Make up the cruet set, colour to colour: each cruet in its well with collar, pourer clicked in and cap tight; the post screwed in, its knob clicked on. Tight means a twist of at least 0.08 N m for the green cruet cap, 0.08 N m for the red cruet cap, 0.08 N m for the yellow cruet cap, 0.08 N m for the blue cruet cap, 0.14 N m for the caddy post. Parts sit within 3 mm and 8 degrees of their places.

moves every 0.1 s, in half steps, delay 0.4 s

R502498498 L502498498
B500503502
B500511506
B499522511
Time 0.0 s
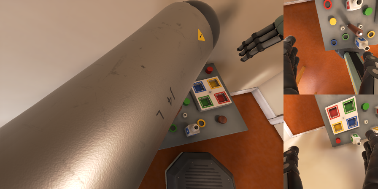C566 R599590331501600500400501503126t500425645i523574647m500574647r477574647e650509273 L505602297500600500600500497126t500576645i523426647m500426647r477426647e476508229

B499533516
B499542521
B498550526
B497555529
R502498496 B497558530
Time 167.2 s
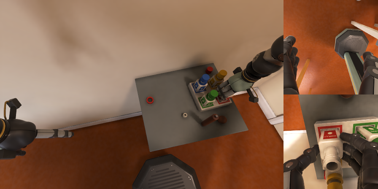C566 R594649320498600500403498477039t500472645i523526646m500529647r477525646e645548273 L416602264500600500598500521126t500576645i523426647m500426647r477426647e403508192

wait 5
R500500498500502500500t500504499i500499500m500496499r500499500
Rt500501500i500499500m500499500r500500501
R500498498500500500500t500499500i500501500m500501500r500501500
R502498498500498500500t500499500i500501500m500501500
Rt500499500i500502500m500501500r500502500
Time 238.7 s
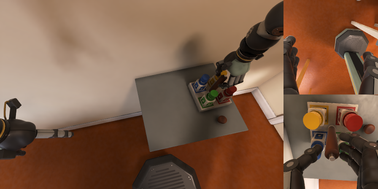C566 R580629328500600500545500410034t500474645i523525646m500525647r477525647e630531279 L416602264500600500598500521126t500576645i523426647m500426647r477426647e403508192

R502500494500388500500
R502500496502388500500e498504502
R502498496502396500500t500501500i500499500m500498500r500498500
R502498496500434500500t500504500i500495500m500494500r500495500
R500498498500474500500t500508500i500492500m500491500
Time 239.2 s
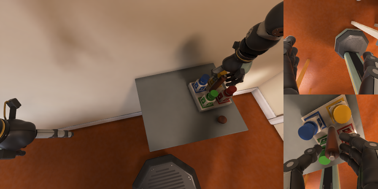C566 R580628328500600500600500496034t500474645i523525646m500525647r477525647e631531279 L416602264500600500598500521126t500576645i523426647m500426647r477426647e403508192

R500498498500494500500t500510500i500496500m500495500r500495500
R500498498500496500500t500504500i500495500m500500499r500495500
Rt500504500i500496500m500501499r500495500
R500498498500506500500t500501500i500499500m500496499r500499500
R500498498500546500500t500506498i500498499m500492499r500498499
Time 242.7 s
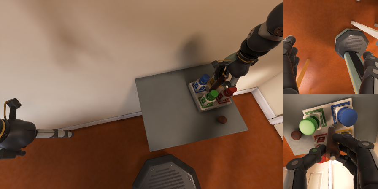C566 R581629327500600500491500600020t500484644i523511645m500522648r477512645e634538279 L416602264500600500598500521126t500576645i523426647m500426647r477426647e403508192

Rt500507498m500490497
R502498498500502500500t500502499m500497499
Rt500499500m500501500
R502500498500504502500i500501500r500501500
Rt500499500i500502500m500501500r500502500
R502498498500496500500t500499500m500501500e492492503
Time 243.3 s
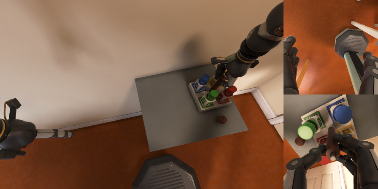C566 R581629327500600500511499599021t500483644i523511645m500522648r477512645e634538279 L416602264500600500598500521126t500576645i523426647m500426647r477426647e403508192

R502498496500456498500t500497500i500504500m500503500r500504500e492488501
R503498492500412500500t500492500i500510501m500505499r500509501
R506498494500390500500i500510501m500503499r500510501e498488496
R508498497502386500500i500509502
R506498502502386500500r500505501
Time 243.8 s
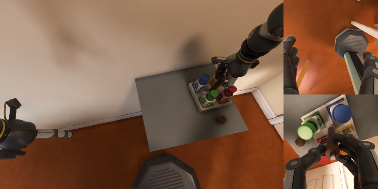C566 R581629327500600500512500599025t500482644i523512645m500524648r477513645e634538279 L416602264500600500598500521126t500576645i523426647m500426647r477426647e403508192

R504500504502388500500t500499501i500503501m500499500e490486501
R502500504502386498500t500499501
R502498504500388498500
R500498506500388500500i500501500r500501500
R500498506502386500500
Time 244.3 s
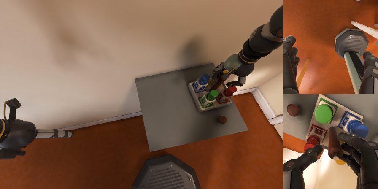C566 R582629327500600500426499567036t500474644i523523646m500528647r477523646e634535278 L416602264500600500598500521126t500576645i523426647m500426647r477426647e403508192

R498498504502388500500
R496498502502388500500e490498507
R496498502502388500500m500499500e495508508
R496498502502388498500m500498500
R496500500502388498500
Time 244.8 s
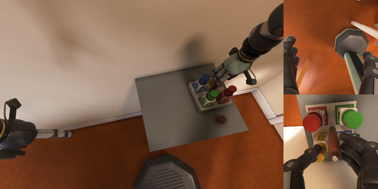C566 R582629329500600500406500467037t500473645i523525647m500528647r477525646e632532278 L416602264500600500598500521126t500576645i523426647m500426647r477426647e403508192

R494498498500386500500e494504506
R494498496500388500500m500497499
R496500496502388500500
R496498494502386500500e496502502
R496498494502386500500
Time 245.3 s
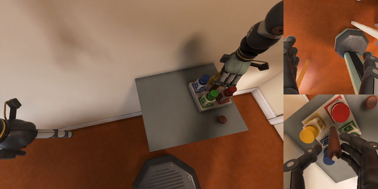C566 R581629330500600500482500402036t500473645i523525647m500527647r477525646e630531279 L416602264500600500598500521126t500576645i523426647m500426647r477426647e403508192

R496500494502388500500
R497498492502386500500m500498500e496502504
R499498492502386500500
R499498492500388500500
R501498492500388498500m500497499e500504502
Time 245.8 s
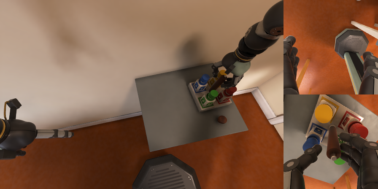C566 R579629329500600500577500436035t500473645i523525647m500526647r477525646e630532279 L416602264500600500598499521126t500576645i523426647m500426647r477426647e403508192

R501498492502394500500t500502500i500498500m500498500r500499500
R502500494502432500500t500505500i500495500m500499500r500495500
R502498496500474500500t500505500
Rt500505500i500495500
R500498498500498500500t500505500i500495500r500495500
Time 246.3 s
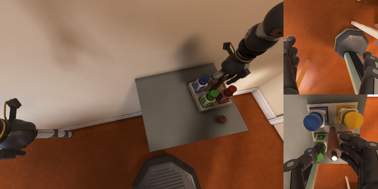C566 R579629327500600500593500536035t500473645i523525647m500526647r477525646e630531279 L416602264500600500598500521126t500576645i523426647m500426647r477426647e403508192

R500498498500498500500t500505500i500495500
R500498498500498500500t500505500i500495500r500496500
R500498498500498500500t500505500i500495500r500495500
Rt500505500i500495500
Rt500505500i500495500r500495500
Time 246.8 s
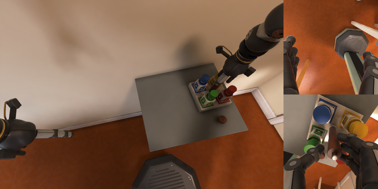C566 R579629327500600500577500564031t500478645i523520647m500526647r477520646e631531279 L416602264500600500598500521126t500576645i523426647m500426647r477426647e403508192

Rt500505500i500495500r500495500
Rt500501500i500495500r500495500
Ri500495500r500495500
R502500498500502500500i500495500r500495500
R500500498500504500500i500496500r500495500
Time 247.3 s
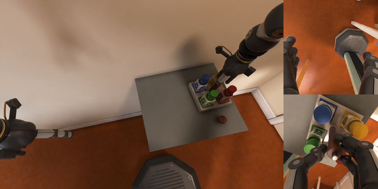C566 R579629327500600500576500565024t500485645i523512647m500527647r477514646e631531279 L416602264500600500598500521126t500576645i523426647m500426647r477426647e403508192

R500500498500504500500t500506498i500498499m500496499r500499499
Rt500515493i500494496m500491497r500495497
R500498498500510500500t500524488i500490494m500486496r500491495
R500498500500544500500t500525486i500490494m500484495r500490495
R500498504500580500500i500493497m500482495
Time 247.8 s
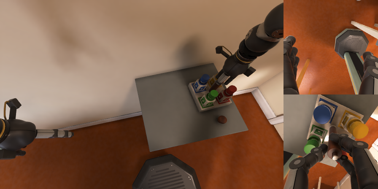C566 R579629327500600500577500564024t500485645i523506647m500527647r477508647e631531279 L416602264500600500598500521126t500576645i523426647m500426647r477426647e403508192

R502498506500600500500t500521488m500480495
R505496508500608500500e500510504
R506496506500610502500m500479494e500508504
R508496505500612500500
R510498503500610500500
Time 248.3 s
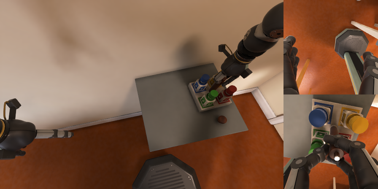C566 R578629327500600500593500537020t500491644i523495641m500528647r477497641e631533280 L415602264500600500598499521126t500576645i523426647m500426647r477426647e403508192

R512496501500608500500
R512496499498610502500e504514502
R512498497498612502500e502500498
R512496495500608500500e500490496
R512496493500610500500e502498498
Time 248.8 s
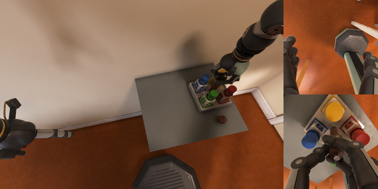C566 R578629329500600500581500441020t500491644i523494641m500528647r477496641e631537281 L415602264500600500598499521126t500576645i523426647m500426647r477426647e403508192

R509498491498610500500
R509498489498610500500e500500500
R507496487498608500500e502492496
R505496488500610500500
R503496486500608500500
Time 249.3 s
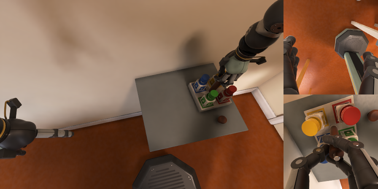C566 R581629330500600501492501400020t500491644i523494641m500528647r477496641e632537280 L416602264500600500598500521126t500576645i523426647m500426647r477426647e403508191

R501496486498608500500e500500500
R499496488498608502500e496490498
R497496488500610500500e500498500
R495496488500610500500e500504502
R493496490498602502500e496494500
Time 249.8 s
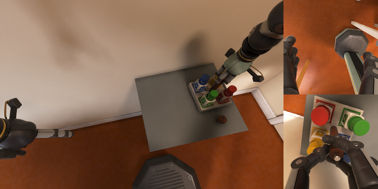C566 R583629329500600501411500455020t500491644i523494641m500528647r477496641e634539279 L416602264500600500598500521126t500576645i523426647m500426647r477426647e403508191

R494496494500578502500e494492500
R494496496500556500500
R494496496500544500500t500520489
R494496498500540500500
R494496498500540500500
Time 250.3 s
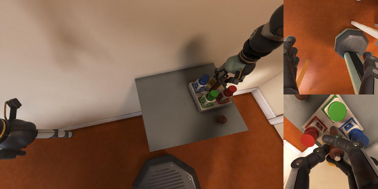C566 R583629327500600500414500550020t500491644i523494641m500528647r477496641e635538278 L416602264500600500598500521126t500576645i523426647m500426647r477426647e403508192

R494496498500540500500
R494496500500540502500
R496496500500540502500e496498502
R496496500500540500500
R494496502500540500500e488484503
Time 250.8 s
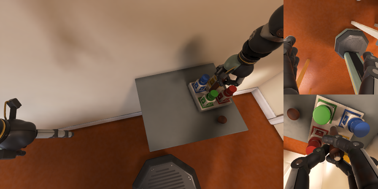C566 R582629326500600500444500583020t500491644i523494641m500528647r477496641e635539279 L416602264500600500598500521126t500576645i523426647m500426647r477426647e403508192

R496496502500540500500
R496496502502538500500
R496496502502530500500
R496496502500520502500t500519490i500499500m500478493
R496496502500516502500
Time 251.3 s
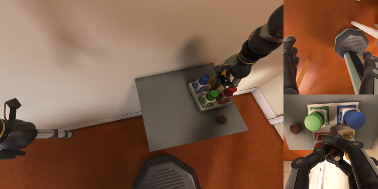C566 R581629326500600500478500597019t500491644i523494641m500528647r477496641e635538279 L416602264500600500598500521126t500576645i523426647m500426647r477426647e403508192

R494496502500516500500e492492503
R494496502500514500500
R496496504502512500500
R496496504502508502500
R500498498500500500500
